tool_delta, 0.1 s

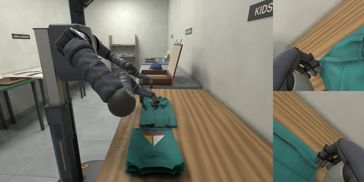R 72 345 805, 22 98 0, 98 -22 -2, 36, tips 15 22 124, 21 72 126, 4 72 125, -12 73 121, -28 75 110. L 79 344 1173, 22 98 -2, -97 22 9, 36, tips 15 -21 124, 21 -73 125, 4 -73 125, -12 -73 122, -28 -75 109. Base. Camera 443, 0 29 96, 100 2 0

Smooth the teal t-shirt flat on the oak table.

R495484508504500502501t500500500i500500500m500500500r500500500l500500500 L500512509496500500500t500500500i500500501m500500500r500499500l500500500 B500500500
